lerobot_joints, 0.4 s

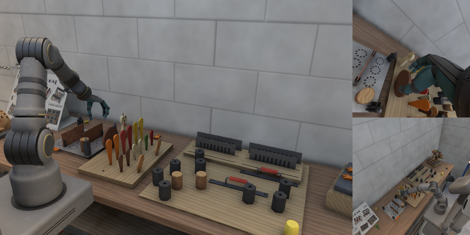R joints -25 22 3 102 -48 43 85, 521 152 181, -1 -2 -100, 91 -42 0, 50, tips 12 8 105, 18 71 106, 3 71 105. Torso joints 585. Base. Camera -413 -654 657, 84 38 -38, 42 -91 1
{"j1.pos": -24.6, "j2.pos": 22.3, "j3.pos": 3.4, "j4.pos": 101.8, "j5.pos": -48.1, "j6.pos": 42.8, "j7.pos": 84.9, "grip.pos": 62, "thumb_x.pos": 12.4, "thumb_y.pos": 7.8, "thumb_z.pos": 104.9, "index_x.pos": 18.0, "index_y.pos": 70.7, "index_z.pos": 105.6, "middle_x.pos": 3.2, "middle_y.pos": 70.7, "middle_z.pos": 105.1, "t1.pos": 584.7, "forward.pos": 0.0, "left.pos": 0.0, "turn_left.pos": 0.0}

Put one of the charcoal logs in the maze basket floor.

{"j1.pos": -15.8, "j2.pos": 20.9, "j3.pos": -3.5, "j4.pos": 103.7, "j5.pos": -45.4, "j6.pos": 42.1, "j7.pos": 84.9, "grip.pos": 63, "thumb_x.pos": 12.2, "thumb_y.pos": 7.5, "thumb_z.pos": 104.9, "index_x.pos": 17.9, "index_y.pos": 70.9, "index_z.pos": 105.6, "middle_x.pos": 3.9, "middle_y.pos": 70.3, "middle_z.pos": 105.2, "t1.pos": 584.7, "forward.pos": 0.0, "left.pos": 0.2, "turn_left.pos": 0.0}
